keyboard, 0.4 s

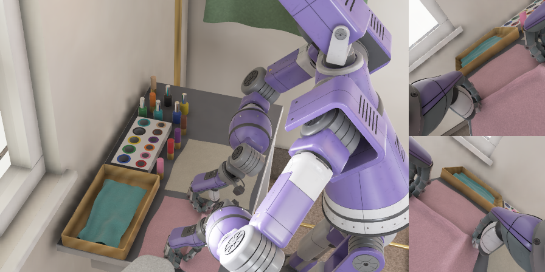R 51 1268 1240, 0 100 0, -97 0 25, 0, tips 16 44 120, 21 56 123, 4 60 123, -12 59 122. L 2 1267 1061, -1 100 0, 97 0 -25, 0, tips 16 -43 120, 20 -57 124, 4 -59 123, -12 -59 122. Base. Camera 1281, 3 63 78, 100 -4 0

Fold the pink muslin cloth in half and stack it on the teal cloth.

R> z9 thumb -1 -7 3 index 0 3 1 middle 0 0 1 ring 0 -2 0 L> z12 thumb -1 10 3 index 1 -7 2 middle 0 -4 2 ring 0 -2 0
